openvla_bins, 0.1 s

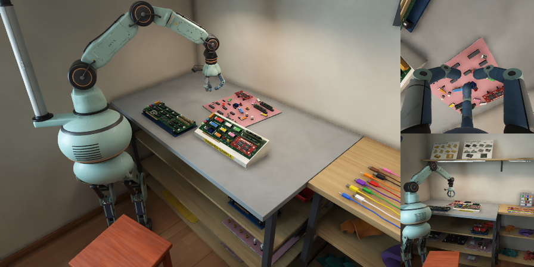R 64 -234 1567, 5 83 55, 56 -48 67, 25, tips 0 -21 133, 18 10 132, -18 10 132. Base. Camera 805, -6 -83 -55

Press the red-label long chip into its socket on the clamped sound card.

137 135 127 130 142 137 45 128 128 128 128 128 128 128 128 128 128 128 128
